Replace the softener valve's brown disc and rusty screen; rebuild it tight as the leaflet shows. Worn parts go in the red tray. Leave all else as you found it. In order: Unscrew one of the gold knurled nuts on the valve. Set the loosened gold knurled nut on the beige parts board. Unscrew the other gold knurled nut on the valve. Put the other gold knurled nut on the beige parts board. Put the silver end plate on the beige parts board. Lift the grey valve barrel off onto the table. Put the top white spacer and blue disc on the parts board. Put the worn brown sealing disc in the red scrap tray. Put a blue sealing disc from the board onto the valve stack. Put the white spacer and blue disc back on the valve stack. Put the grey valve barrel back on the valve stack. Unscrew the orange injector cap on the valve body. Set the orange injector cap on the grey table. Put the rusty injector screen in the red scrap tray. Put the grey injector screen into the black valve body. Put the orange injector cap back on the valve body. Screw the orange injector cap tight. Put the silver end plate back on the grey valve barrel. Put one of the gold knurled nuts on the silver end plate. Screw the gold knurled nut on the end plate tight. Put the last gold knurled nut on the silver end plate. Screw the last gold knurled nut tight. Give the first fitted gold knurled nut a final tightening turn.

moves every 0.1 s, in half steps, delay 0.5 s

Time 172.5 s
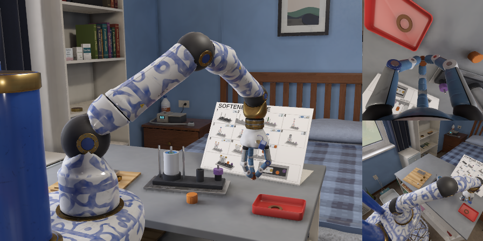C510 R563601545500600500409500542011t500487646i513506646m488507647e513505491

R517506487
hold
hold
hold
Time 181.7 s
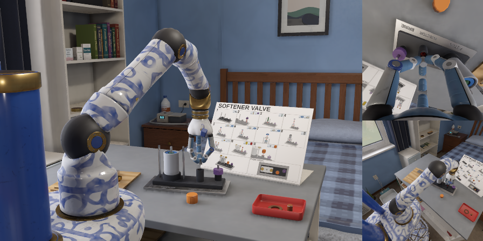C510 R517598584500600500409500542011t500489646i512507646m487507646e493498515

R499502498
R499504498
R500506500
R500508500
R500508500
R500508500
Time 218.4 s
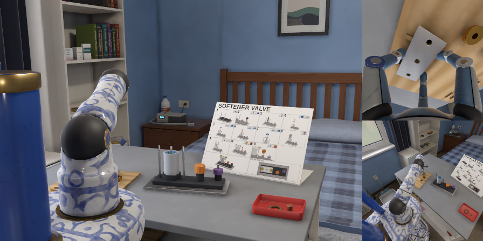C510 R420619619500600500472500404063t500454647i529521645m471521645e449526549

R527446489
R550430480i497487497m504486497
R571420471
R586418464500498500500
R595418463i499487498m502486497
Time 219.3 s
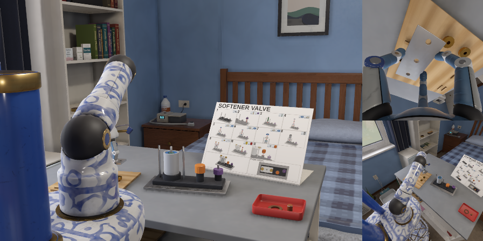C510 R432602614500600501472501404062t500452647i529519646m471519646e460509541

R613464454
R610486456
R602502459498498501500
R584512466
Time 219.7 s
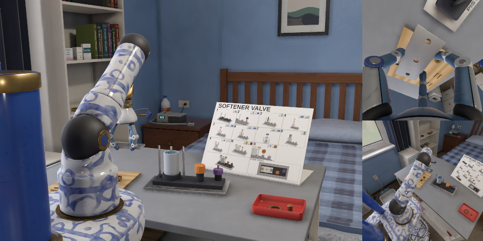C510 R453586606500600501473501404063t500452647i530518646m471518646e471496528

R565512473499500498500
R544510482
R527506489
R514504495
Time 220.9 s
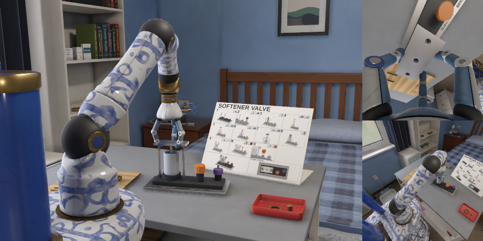C510 R490583591500600500474500404063t500452647i530518646m471518646e486492515

R499510498
R499508498
R500508500
R500508500
R500510500
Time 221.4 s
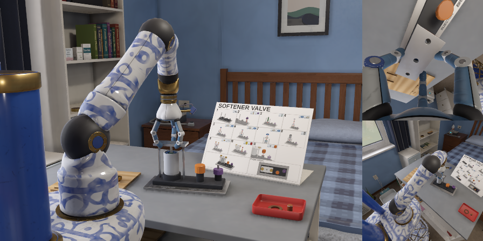C510 R489584590500600500474500404063t500452647i530518646m471518646e486492515

R502510499
R502508499
R500508500
R500508500
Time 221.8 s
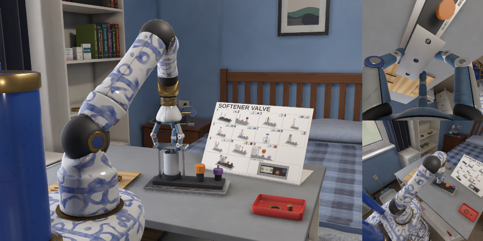C510 R489586590500600500474500404063t500452647i530518646m471518646e486492515

R500508500
R502508499
R500508500
R500506500
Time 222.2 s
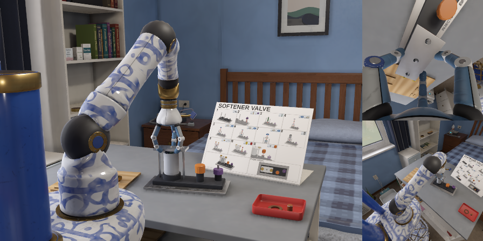C510 R489588590500600500474500404063t500452647i530518646m471518646e486493515

hold
hold
R500500500
hold
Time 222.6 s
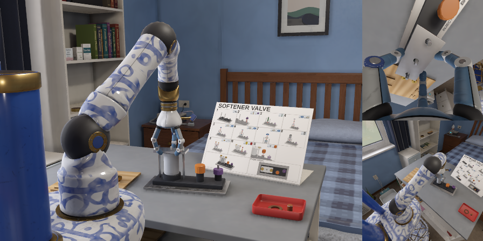C510 R489591590500600500474500404063t500452647i530518646m471518646e487494516

hold
R500500500
R500498500500500500500
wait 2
R500500500
Rt500514498i498494499m502492499
R500502500500498500500t500504500i500498500m500497500
R500502500500496500500t500499500i501500500m499500500
R499502498t500498500i502500500m499500500
Rt500498500i503500500m498501500
Rt500498500i503500500m497501500
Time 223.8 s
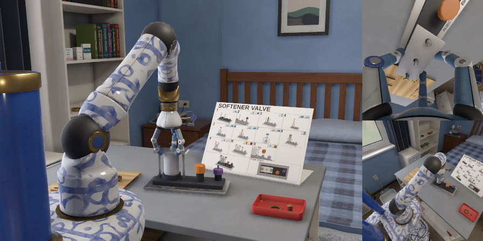C510 R489590590500600501474501404063t500452647i530518646m471518646e487494516

Rt500495500i509504500m491504500
Rt500492499i517508500m486507500
Rt500494500i514507501
Rt500499500i508504501
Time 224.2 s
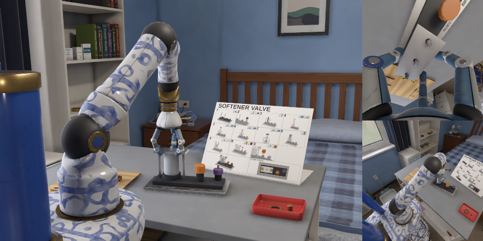C510 R489591590500600501475501403067t500449647i531519646m470519646e487494516

R500496500t500503500i502501500m496502500
R500488500500502500500t500505500
R500478500t500504500
R500468500
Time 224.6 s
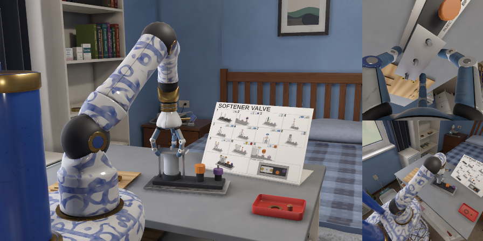C510 R489591590500600501475501403085t500443647i542524646m460523646e487494516

R500464500
R500472500
R500482500
R500490500
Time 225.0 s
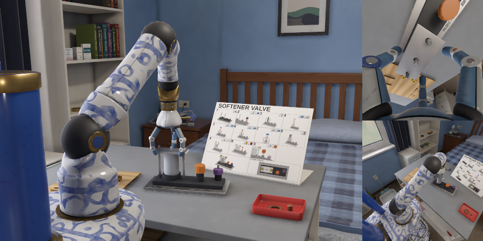C510 R489588590500600501474501403091t500446647i546526647m455526646e486493515

hold
hold
R497500500i499500500m501499500
R487496500t500505500i494497500m506497500
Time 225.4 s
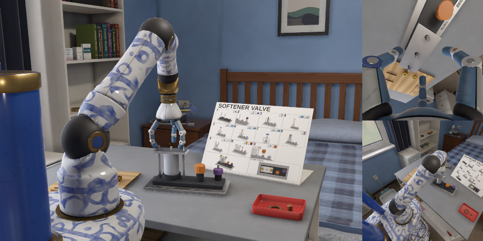C510 R489583590500600501474501403090t500447647i546526646m455526646e485491514

R469492499t500511500i490494500m511494500
R440486498t500512500i490494500m511494500
R418484498t500512500i490494500m510494500
R399486497t500508500m505497500
R388496495t500504499i494497499m505497499
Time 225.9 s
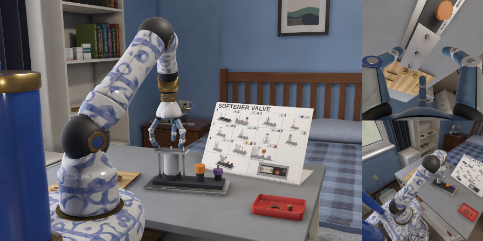C510 R489582590500600501474501403090t500447647i546526646m455526646e485491514

R391518495t500502500i499499500m501499500
R404542496t500501500i499499500
R418570498t500506499i494496499m506496499
R425588497t500502500i499499500m501499500
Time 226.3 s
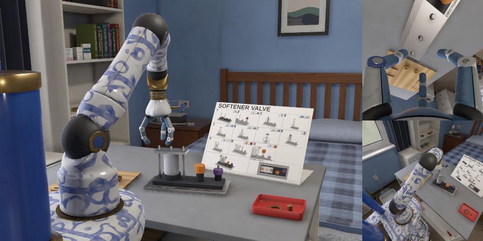C510 R475579590501600501474501403063t500460647i535520647m466520646e478486514

R435594497t500503500i497498500m503498500
R444588495t500507499i491495498m508495498
R455574497t500502500i497499500m502499500
R463558498t500499501i501501501m499501501
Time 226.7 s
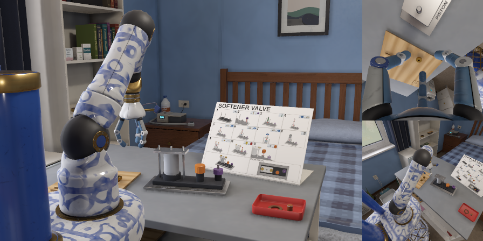C510 R453585589501600501474501403057t500464647i532518646m468518646e471488520

R476540498t500496501
R486524498
R494510499
hold
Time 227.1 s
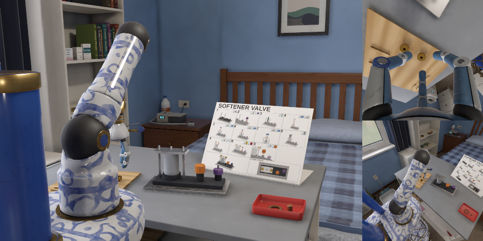C510 R440603589501600500474500403048t500468646i528516646m472516646e467493527

hold
R503514500t500503500i497498500m502499500
R504528499t500505500i495497500m504498500
R504528499t500505500
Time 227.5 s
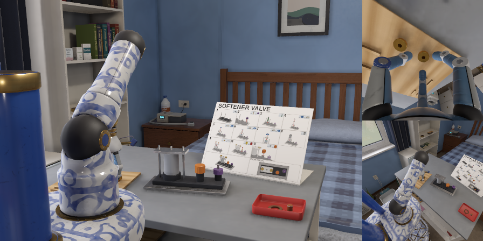C510 R434613588500600500474501403050t500467647i528516647m472516647e464498533

R502520499t500505500i495497500m504498500
R502512499500498500500t500505500i495497500m504497500
R500506500t500505500i495497500m504497500
R500502500500500500500t500505500i495497500m504497500
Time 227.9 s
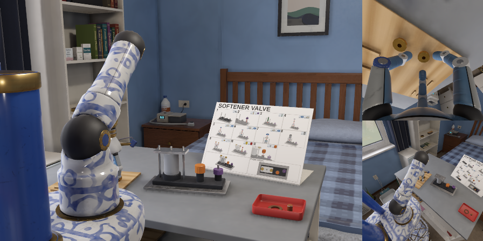C510 R435615588500600501474501403048t500468647i527516647m472516647e464500534

Rt500505500i495497500m505498500
Rt500505500i495497500m505498500
Rt500505500i499500500m501500500
Rt500503499i495497498m505498498
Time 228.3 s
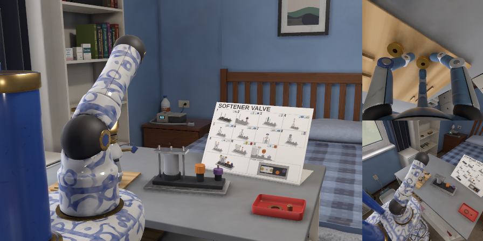C510 R435619588500600500475501403035t500474647i521512647m477513647e464502535

Rt500509496i486492493m513493494
R500498500t500515492i478488487m521488488
R500484500t500517491i476487485m523487487
R503466500i477487486
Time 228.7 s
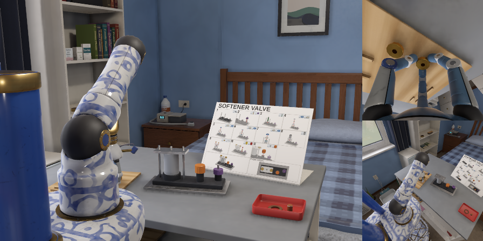C510 R435619588500600500475501403028t500479647i518510648m480511647e464502535

R517444499
R534424502t500513494i482488489m520490490
R552408503498498501500t500511495i484489491m518492491
R568402503498496501500t500513494i482488489m520490490
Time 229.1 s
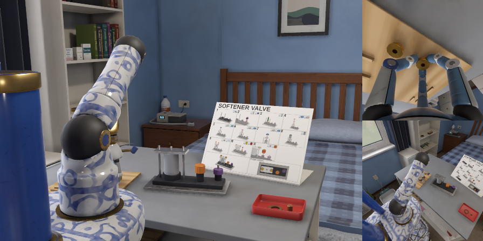C510 R435618588500600501475501403024t500482646i516510647m481510646e464501535

R579402505500494500500t500515493i480487488m522489488
R585406506500494500500t500516492i478487487m523489487
R595422505497494500500
R602442505497492500500
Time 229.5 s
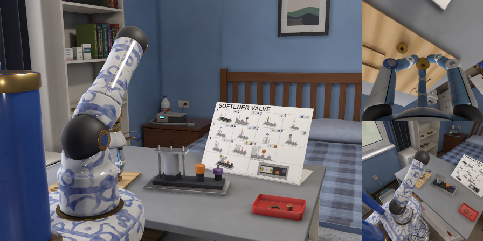C510 R442602589500600501475501403024t500481646i516510647m481510646e468493527

R613466506499492498500
R620484506500494500500
R618498506500494500500
R606506504500494500500e553534497
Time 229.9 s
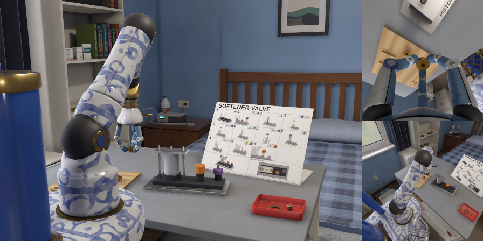C510 R460583589500600501480501402024t500482646i516510647m481510646e475487516

R586510504e556540497
R570512502499498498500e553540497
R547510502500498497500e539530498
R527506502e525520496
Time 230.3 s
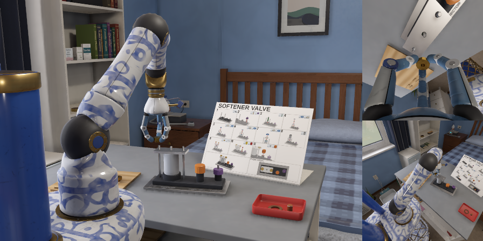C510 R485578591500600500485500401024t500482646i516510647m481510646e484490513

R513502500
hold
hold
R498500501
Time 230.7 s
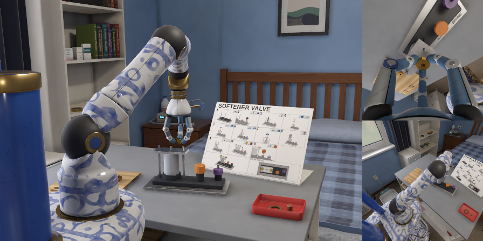C510 R499580591500600500487500401024t500482646i516510647m481510646e493496513

Ri479486487m523490487
hold
R500502500
R500504500
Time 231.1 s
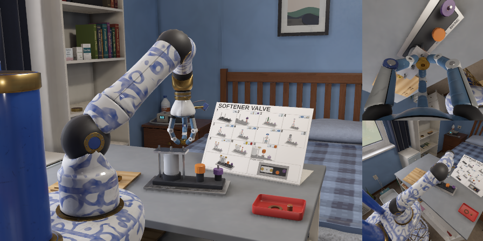C510 R502581591501600500487500401024t500482646i516510647m481510646e497499512

R500506500
R500508500
R500508500
R500508500
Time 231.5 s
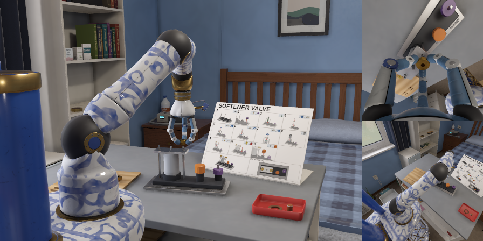C510 R502581591501600500487500401024t500481646i517509647m482511646e497499512

R499508498
R500508500
R501510502
R500508500i477488487m521489489
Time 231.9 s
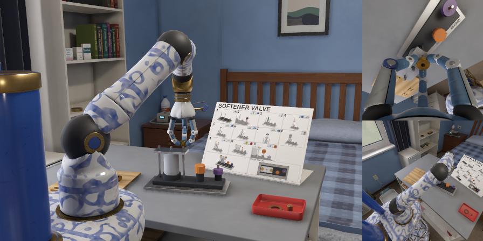C510 R502583592501600500487500401024t500481646i517509647m482511646e497500513

R500506500
R501504502
Rm522488487
hold
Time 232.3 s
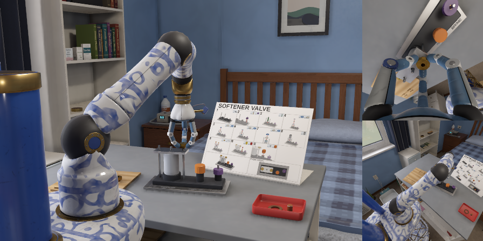C510 R502585591501600500487500401024t500482646i517509647m482511646e497500513

hold
R500500500500546500500
R497500500500594500500
R497502500501612502500m521487488
R497502500501614502500
R497500500500614500500
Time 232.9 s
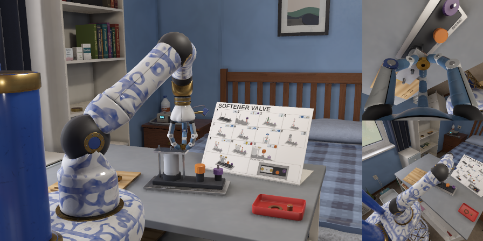C510 R502586591501600500487500401024t500482646i517510647m482511646e497501513

R497500500500614500500
R497502500500614500500
R498502501500614500500
R498500501498614501500e482494509
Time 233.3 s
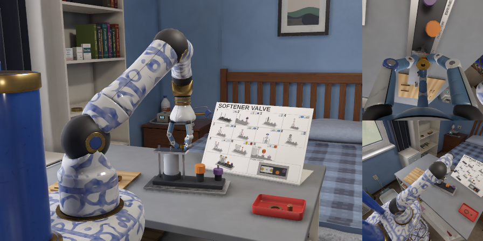C510 R502586591500600501430501429024t500482646i517509647m482511646e493497514

R498500501500614500500i476489486
R498502501500614500500
R498502501500614500500
R498500501500614500500
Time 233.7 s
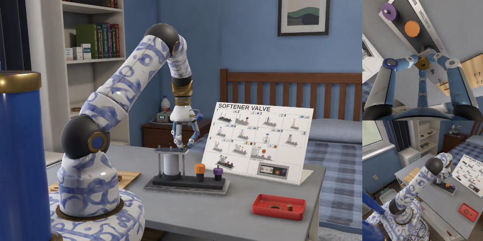C510 R502586591501600500400501506024t500481646i517509647m482511646e487494516

R498500501500614500500
R498502501500612500500
R498502501500612500500
R498500501500614500500
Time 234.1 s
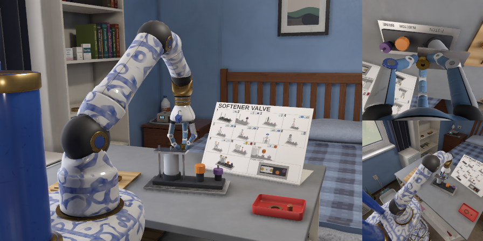C510 R501586591500600500438500579023t500481646i517509647m482510646e482492518

R500500500500614500500
R500502500500614500500
R500502500499614498500
R500500500499614498500
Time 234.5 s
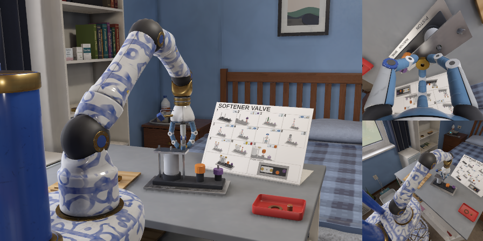C510 R501586591500600500518500598024t500481646i516510646m481510646e476491521

R500500500500614500500
R499502498500614500500
R497502500500614500500i478487487m522490489
R497500500499612498500
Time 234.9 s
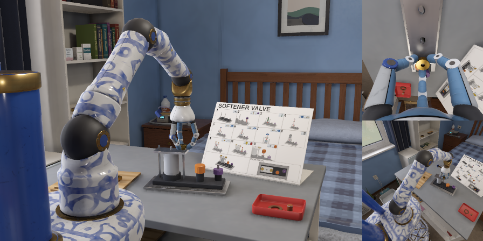C510 R501586591500600501580500560024t500481646i516510646m481510646e472491522

R499500498499612498500
R500502500500614500500e482504509
R500502500500614500500i476489486m520488488
R499502498500614500500
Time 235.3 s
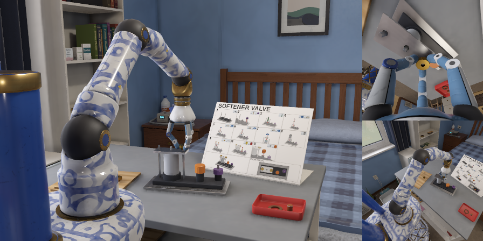C510 R501586591500600500595500470024t500481646i516510647m482510646e465491526

R497502500500612500500
R497502500500604500500
R499502498498598501500e471514517
R497502500500572500500e467518520
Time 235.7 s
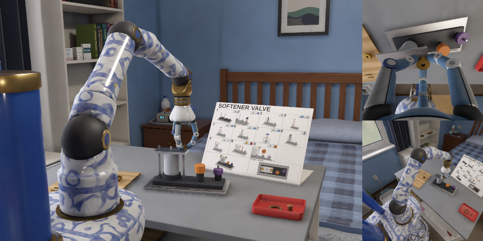C510 R501586592500600501540501408024t500481646i517509647m482512646e461492528

R497500500499532498500
hold
hold
R497502500t500511495i483492491m515492493
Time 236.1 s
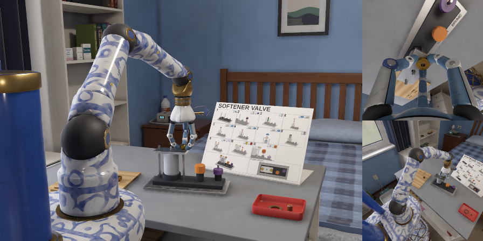C510 R501586591500600501462501408024t500481646i517509647m482511646e455494531

R497502500501494502500t500503499i495497498m504497499
R497502500501492502500t500499500i501500500m499500500
R497502500500482500500t500499500i501501500m499501500
R497502500498444501500t500499500i501501500m499502500
